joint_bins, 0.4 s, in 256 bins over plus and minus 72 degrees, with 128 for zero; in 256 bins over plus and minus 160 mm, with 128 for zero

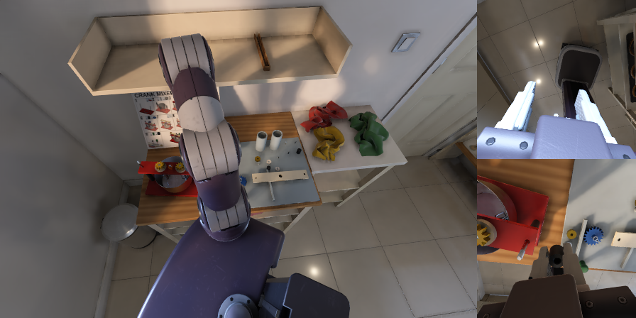R joints 49 18 33 114 -4 16 -3, 255 -420 205, -1 -1 -100, -67 -74 2, 21. L joints 17 -9 31 134 0 25 -17, 260 249 293, 0 0 -100, 0 -100 0, 60. Torso joints 832. Base. Head -67 58. Camera -31 -64 893, 21 -48 -85, -92 -40 0

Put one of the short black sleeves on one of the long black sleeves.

112 125 126 129 129 132 138 0 128 128 128 128 128 128 128 163 128 128 128 128 128 128
